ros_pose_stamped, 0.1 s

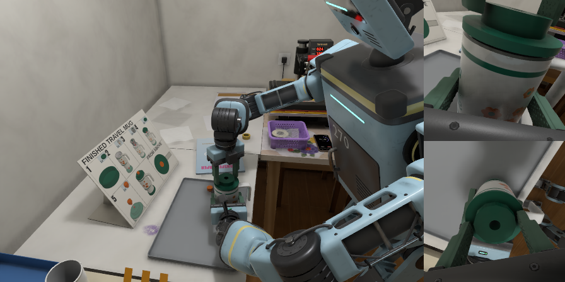R 427 -116 187, 0 0 -100, -90 -43 0, 62. L 426 -122 95, -4 -99 -15, -100 4 0, 82. Base. Camera 501 615 755, -4 -86 -51, -100 7 -4
right_pose: {position: {x: 0.4268, y: -0.1163, z: 0.1873}, orientation: {x: -0.845, y: 0.534, z: -0.001, w: 0.001}}
right_gripper: {position: 0.0620}
left_pose: {position: {x: 0.4259, y: -0.1225, z: 0.0947}, orientation: {x: 0.524, y: -0.548, z: 0.453, w: 0.469}}
left_gripper: {position: 0.0822}
base: {forward: 0.0000, left: 0.0000, turn_left: 0.000}

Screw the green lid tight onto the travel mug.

right_pose: {position: {x: 0.4265, y: -0.1163, z: 0.1868}, orientation: {x: -0.825, y: 0.565, z: -0.001, w: 0.000}}
right_gripper: {position: 0.0675}
left_pose: {position: {x: 0.4259, y: -0.1222, z: 0.0917}, orientation: {x: 0.526, y: -0.548, z: 0.452, w: 0.467}}
left_gripper: {position: 0.0722}
base: {forward: 0.0000, left: -0.0001, turn_left: 0.000}
